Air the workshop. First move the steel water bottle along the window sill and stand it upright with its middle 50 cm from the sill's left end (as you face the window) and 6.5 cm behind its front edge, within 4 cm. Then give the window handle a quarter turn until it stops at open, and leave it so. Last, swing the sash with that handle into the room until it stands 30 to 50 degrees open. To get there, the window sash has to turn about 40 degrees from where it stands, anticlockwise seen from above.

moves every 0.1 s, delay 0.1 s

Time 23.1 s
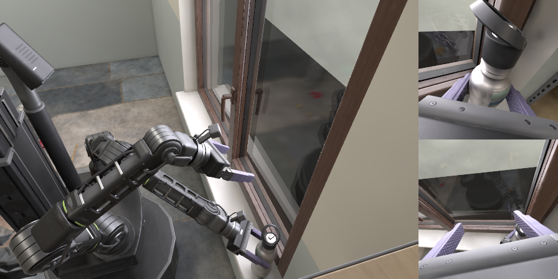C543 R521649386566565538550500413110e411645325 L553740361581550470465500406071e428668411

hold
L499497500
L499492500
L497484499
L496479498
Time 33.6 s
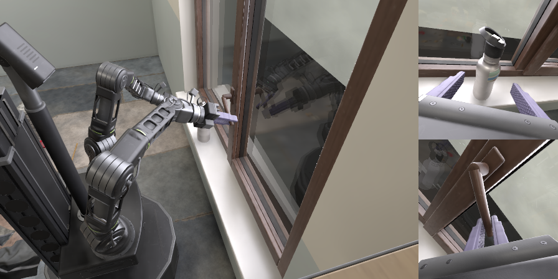C543 R526675465584545530553419475017e440635365 L476727542586551498498500400102e413636480

R503473490482500491500
R502473492482500491500
R502473494483500492500
R499468495484499492500
R499469497486499492500
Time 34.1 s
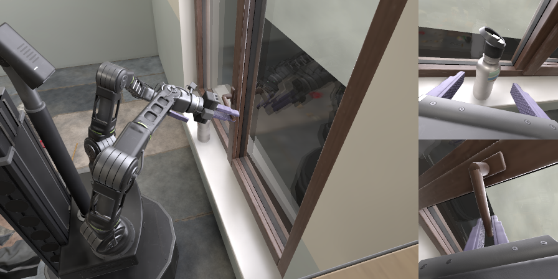C543 R527668462588545517546411500018e442635370 L476727542586551498498500400102e413636480

R499476499490499494500
R498481500495499495500
R498483500
hold
hold
R492484498499497496500
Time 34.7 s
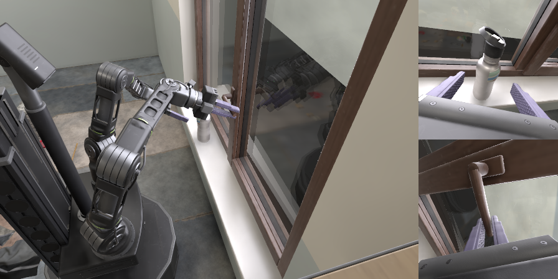C543 R527663461590543510542410515017e443635373 L476727542586551498498500400102e413636480

R485485495500495496500
R474488490500494497500
R465490486501492498500
R458493481501490498500 L499498499
R454495477501489499500
